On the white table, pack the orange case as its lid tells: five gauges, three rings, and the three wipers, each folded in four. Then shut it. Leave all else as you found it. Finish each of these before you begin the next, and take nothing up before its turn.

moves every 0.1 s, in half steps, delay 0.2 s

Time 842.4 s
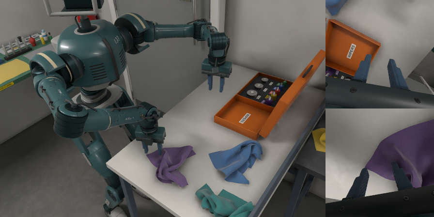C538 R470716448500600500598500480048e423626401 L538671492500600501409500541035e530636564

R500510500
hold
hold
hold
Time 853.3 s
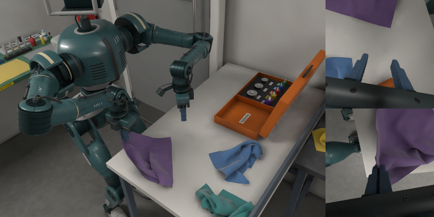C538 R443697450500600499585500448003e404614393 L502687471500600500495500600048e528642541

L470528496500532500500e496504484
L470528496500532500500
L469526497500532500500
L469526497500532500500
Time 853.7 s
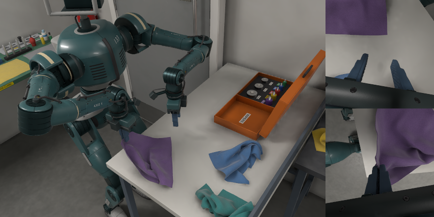C538 R443697450500600499585500448003e404614393 L495693470500600500520500598048e527644538

L471528498500532500500
L471530498500532500500
L473528497500530500500
L473530497501530502500
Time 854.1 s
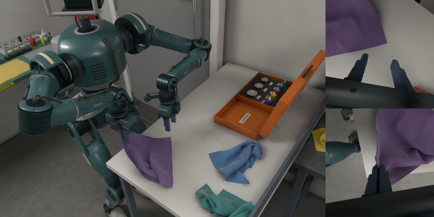C538 R443697450500600499585500448003e404614393 L488699469501600500543499590048e526646535

L477536497500526500500
L483544498500518500500
L488554500
L494560501498502501500
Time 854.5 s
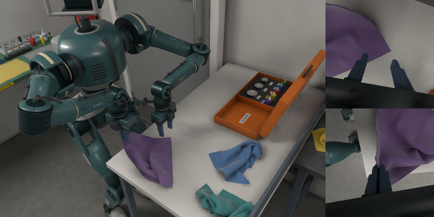C538 R443697450500600499585500448003e404614393 L483707469501600501561499579048e524650532

L498548501
L500530500500500500500
L500514500
L500504500
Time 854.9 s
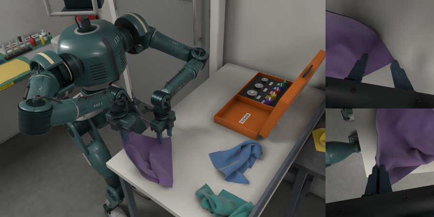C538 R443697451500600499585500448003e404614393 L482718469500600500563500578048e522655532

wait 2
L500502500
L500504500
L500506500
L500506500
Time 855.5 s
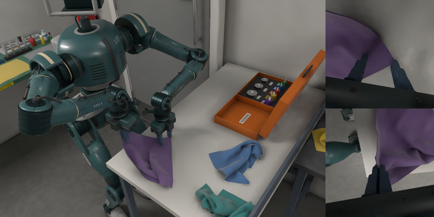C538 R443697450500600499585500448003e404614393 L482719469500600500563500578048e522656532

L500508500
L500508500
L500506500
hold
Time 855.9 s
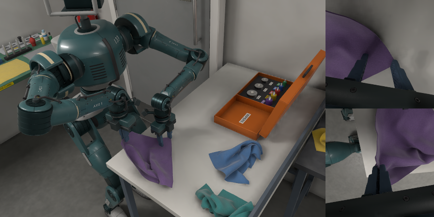C538 R443697450500600499585500448003e404614393 L482720469500600500563500578048e522657532

hold
L501506502500500500490
L501506502500500500490
L500508500500500500490
L500508500500500500490
L501506502502500499490
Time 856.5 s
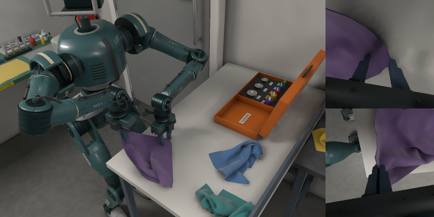C538 R443697451500600499585500448003e404614393 L482721469500600500563500578038e522657532

L501506502502500499490
L501508502501500502490
L501508502501500502490
L501506502500500500491
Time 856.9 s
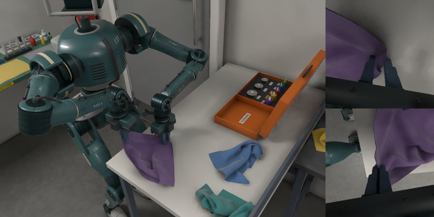C538 R443697450500600499585500448003e404614393 L482721468501600500563499578018e522657532

L498506501500500500495
L500508500500498500495
L501508502
hold
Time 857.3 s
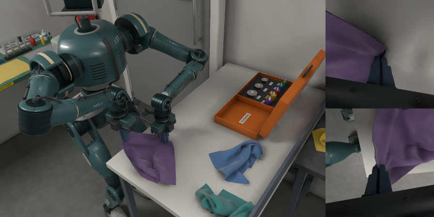C538 R443697451500600499585500448003e404614393 L482720468500600500563500577002e522657532

L501506502
hold
L501508502
hold
hold
hold
L501506502
hold
L501508502
hold
hold
hold
L501506502
hold
L501508502
hold
hold
hold
L501506502
hold
L501508502
hold
hold
hold
hold
L501506502
hold
L501508502
hold
hold
hold
hold
L501506502
hold
L501508502
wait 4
L501506502
hold
L501508502
hold
hold
hold
L501504502
R501490502 L502492503
R505478504 L503474505
R506466506 L506452506
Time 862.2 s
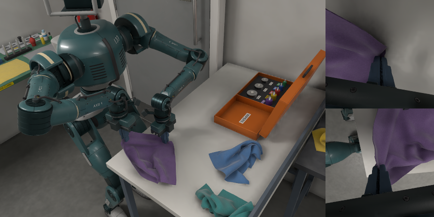C538 R443697451500600499585500448003e404614393 L482720468500600500563500578002e522657532

R508460509 L506440506
R511460512500496500500 L505438509
R514462513500492500500 L507440512
R517464513500488500500 L511442519502494499500
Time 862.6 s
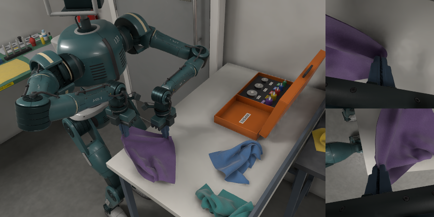C538 R444690452500600499585500448003e404611394 L483711470500600500563500578002e524653533

R521466516500486500500 L511444524502486499500
R521466518500484500500e520476514 L514446529500480500500
R521468518500482500500e520476514 L514450533501478502500
R523468517500482500500 L515452535501478502500
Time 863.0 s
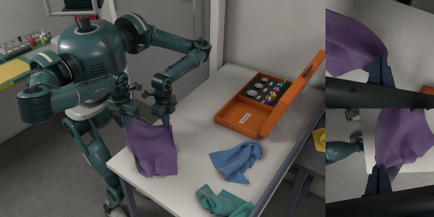C538 R448682455500600499589500455003e407606396 L485698474501600500559499581002e526647536

R523468517501482502500 L516452537500478500500
R523468517500482500500 L517452539500478500500
R524468518502482499500 L516452537500478500500
R521468518502482499500 L516452537502478499500
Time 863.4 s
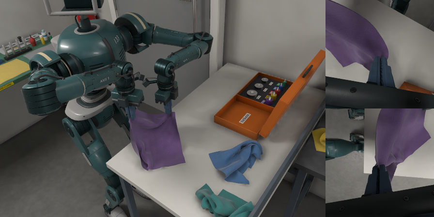C538 R453675459499600499595500467003e411602399 L488687481500600500544500590002e529642544

R521466518500482500500 L515452535502478499500
R523466517500484500500 L516452537500478500500
R523468517500484500500 L516452537501478502500e503460542
R523468517500482500500 L516452537501478502500e503446546
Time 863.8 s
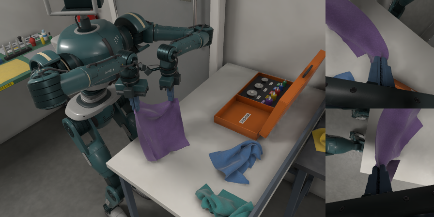C538 R458668462500600500598500481003e415600402 L491677489500600500529500596002e530636552

R521468518500482500500 L516452537500478500500
R521468518500482500500e517484518 L514452538500478500500
R523468517500482500500e515482519 L516452537502478499500
R523468517500484500500 L516452537502478499500e493474541
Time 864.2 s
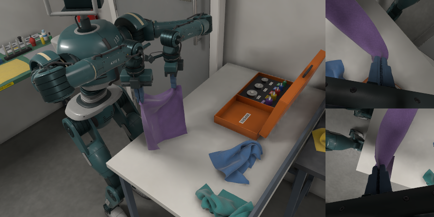C538 R463661466500600500600500494003e419597406 L495666498500600500512500599002e531627562

R522468515500484500500 L515454535501478502500e488462544
R517474513500486500500 L511464528501482502500e489468538
R512484509500492500500 L508478518500490500500
L504490507500496500500
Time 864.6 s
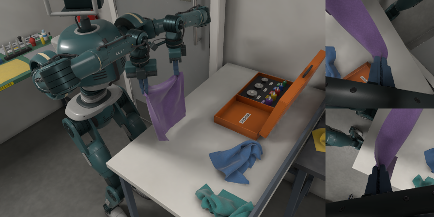C538 R468653470500600500600500507003e423594410 L498655506500600500495500600002e529621572

R500498500502498499500
hold
R500502500 L500500500
hold
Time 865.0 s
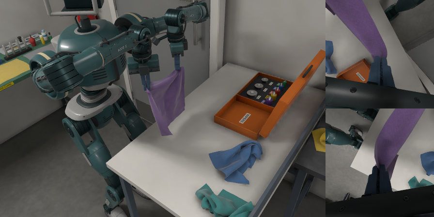C538 R470651471500600500599500511003e424594411 L499652508499600500490500600002e528619575

hold
hold
hold
R500500500503506498500 L500500500498494504500
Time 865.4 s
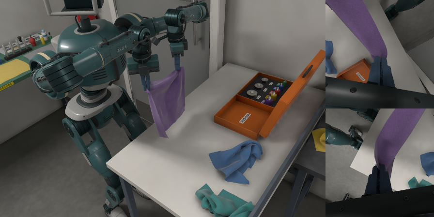C538 R470652471500600501599500511003e424594411 L499652508499600500490500600002e528619575

R500500500510512497500 L500500500496486509500
R498500501516516496500 L498500501492482514500
R498500501518520495500 L498502501491480517500
R498500501519522494500 L499502503490478519500
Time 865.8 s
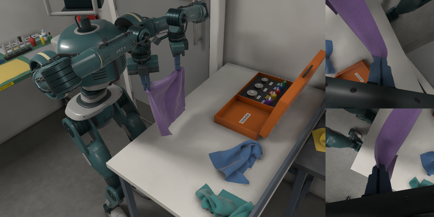C538 R470652471501600504600499506003e423595410 L499652508496600499485501599002e527619576

R498502501520522495500 L500500500490478519500
R499500498520522495500 L500500500489478518500
R499500498521522493500 L500500500489478518500
R500500500519522494500 L498498501492478518500
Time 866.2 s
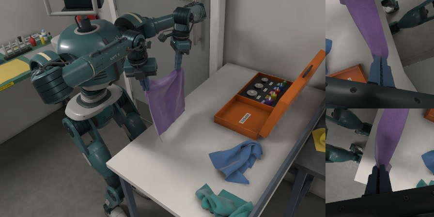C538 R469652471507598518599495490003e417598404 L499652509483598490469505595002e525622584

R500500500519522494500 L500498500492478518500
R500500500520522495500e466514480 L500500500489478518500
R499500498520522495500 L500500500489478518500
R499498498519522494500 L500498500490478519500
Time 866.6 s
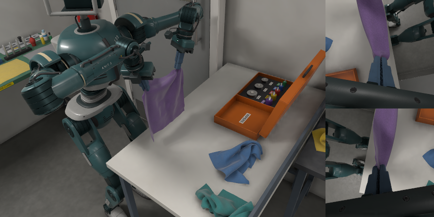C538 R469652471516594530596493472003e410603399 L499652509473594479453506588002e522624591

R502498499519522494500 L502498499490476519500
R500500500519522494500 L502498499491478517500
R499500498519522494500 L501498502491478517500
R501498497522522494500 L501498502490478519500
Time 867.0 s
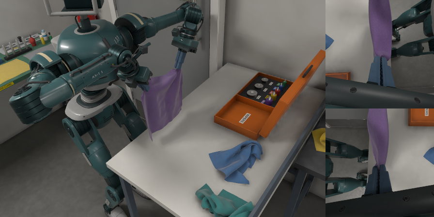C538 R469651471527587542588495454003e401607394 L499652509464586464436505577002e516626601

R501498497520520495500 L502498499489478518500
R501500497514516497500 L502500499492484514500
R499500498510512497500 L502500499496490509500
R500500500
